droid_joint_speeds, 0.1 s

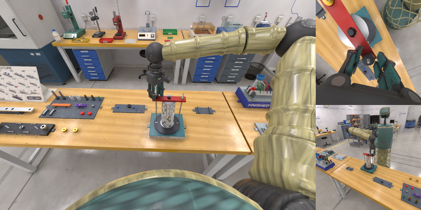R joints 116 46 67 118 -75 -79 -137, 639 -149 319, -1 1 -100, -40 92 1, 42. Torso joints 713. Base. Head -15 46. Camera 128 -22 782, 67 -18 -72, -26 -97 0

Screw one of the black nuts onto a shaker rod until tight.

[-0.02, 0.01, 0.02, 0.00, -0.01, -0.01, 0.00, 0.62, 0.000, 0.000, 0.000, 0.00, 0.00, 0.00]
